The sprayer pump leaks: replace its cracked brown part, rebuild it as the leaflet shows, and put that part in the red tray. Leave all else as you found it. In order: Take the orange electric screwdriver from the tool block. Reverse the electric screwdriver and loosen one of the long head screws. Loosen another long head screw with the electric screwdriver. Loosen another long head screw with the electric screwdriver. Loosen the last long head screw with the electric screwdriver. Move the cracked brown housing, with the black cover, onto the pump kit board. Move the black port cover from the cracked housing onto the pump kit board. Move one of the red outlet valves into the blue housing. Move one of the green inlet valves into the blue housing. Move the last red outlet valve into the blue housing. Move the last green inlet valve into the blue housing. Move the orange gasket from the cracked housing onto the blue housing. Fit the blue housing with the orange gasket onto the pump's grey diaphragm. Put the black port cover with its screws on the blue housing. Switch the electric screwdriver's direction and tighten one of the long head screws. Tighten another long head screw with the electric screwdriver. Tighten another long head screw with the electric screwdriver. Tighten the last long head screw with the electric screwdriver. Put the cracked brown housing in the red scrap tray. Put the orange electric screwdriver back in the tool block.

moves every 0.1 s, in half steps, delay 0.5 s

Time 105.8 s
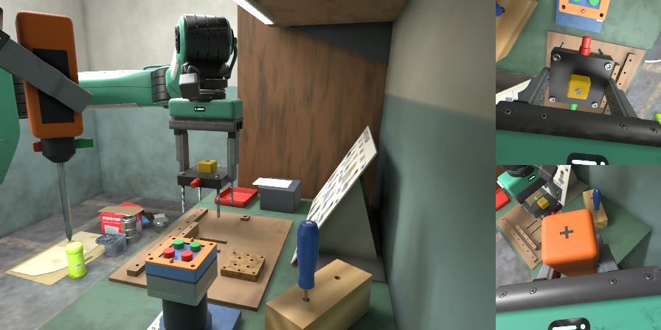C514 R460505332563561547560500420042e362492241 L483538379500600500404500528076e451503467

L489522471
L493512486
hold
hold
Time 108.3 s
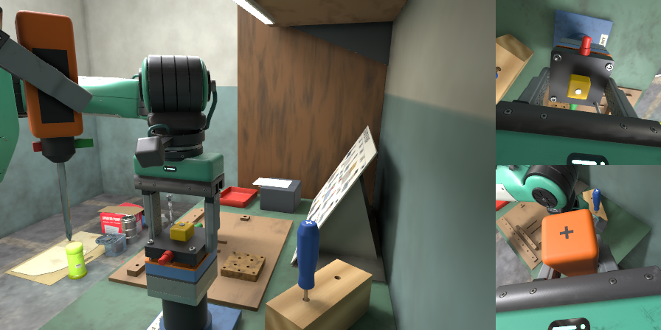C514 R460505332563561548560500420042e362491241 L478555354500600500404500528076e449510443

L501496503
L500496504
L498496508
L498498505
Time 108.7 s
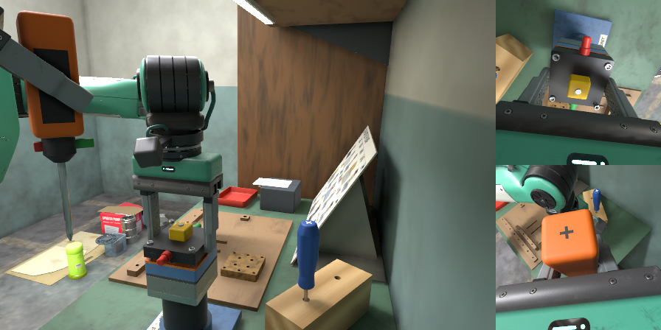C514 R460505332563561547560500420042e362491241 L478555354500600500404500528076e449510443

L495498502
hold
L497496501
hold
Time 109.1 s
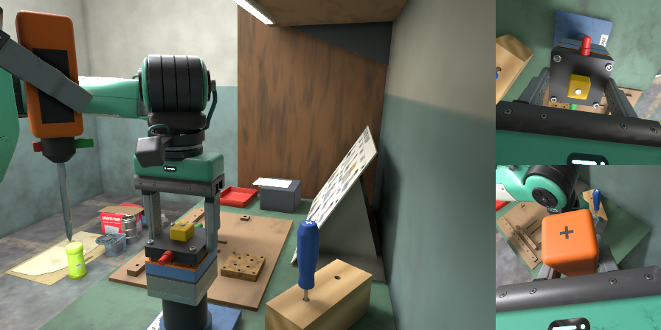C514 R460505332563561548560500420042e362491241 L478555354500600500404500528076e449510443

hold
L497500503
L497504503
L497508503
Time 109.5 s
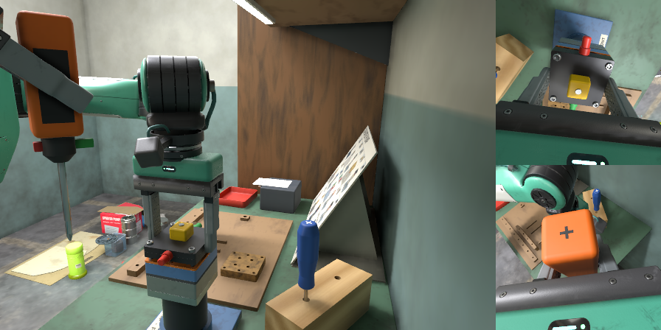C514 R460505332563561547560500420042e362491241 L478555354500600500404500528076e449510443

L497508503
hold
hold
L498498504
hold
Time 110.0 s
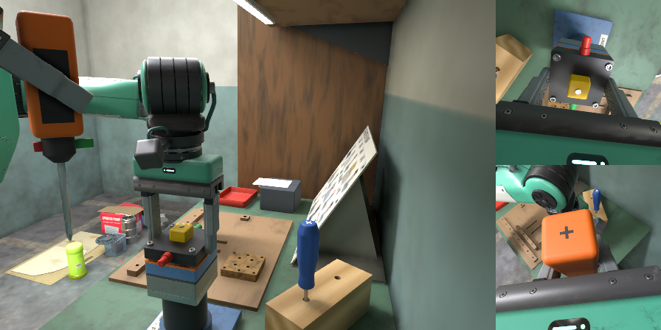C514 R460505332563561548560500420042e362491241 L478556354500600500404500528076e449511443

hold
L497498501
L497498501500500500514
hold
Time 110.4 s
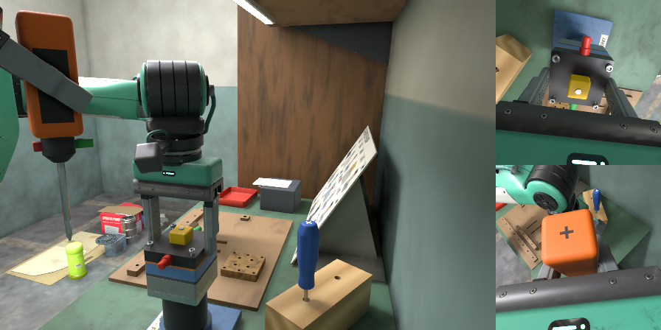C514 R460505332563561548560500420042e362491241 L478557354500600500404500528076e449511443

hold
hold
L498482504
L498464504
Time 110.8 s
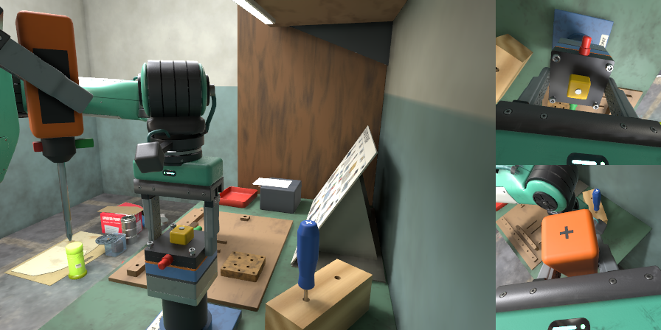C514 R460505332563561547560500420042e362491241 L478557354500600500404500528077e449511443

L498448505498500499500
L498440508496498500500
L503440521485494504500
R499496506 L510444535473490507500
